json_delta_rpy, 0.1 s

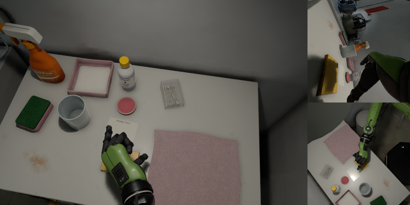R 538 -298 80, 77 -2 -64, 37 83 42, 71, tips 15 -12 123, 15 104 124, 7 43 74, -10 40 66. Camera 363 -402 677, 45 8 -89, 17 -99 -1

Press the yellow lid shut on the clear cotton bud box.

{"arm": {"position": {"x": -4.0, "y": 3.5, "z": -2.5}, "rotation": {"roll": -2.1, "pitch": 1.1, "yaw": 3.1}, "grip": 0.75}}
